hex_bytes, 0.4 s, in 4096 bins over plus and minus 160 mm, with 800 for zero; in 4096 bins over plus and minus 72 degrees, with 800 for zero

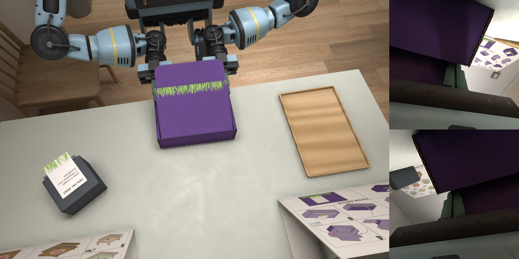R -123 681 422, 10 4 -99, 99 -7 10, 2. L 85 685 449, 15 4 -99, 99 7 15, 2. Base. Camera 784, -1 91 42, 100 2 0

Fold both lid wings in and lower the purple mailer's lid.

7FD7F87FF8048027FC9EE800800800800800800FF0800800800
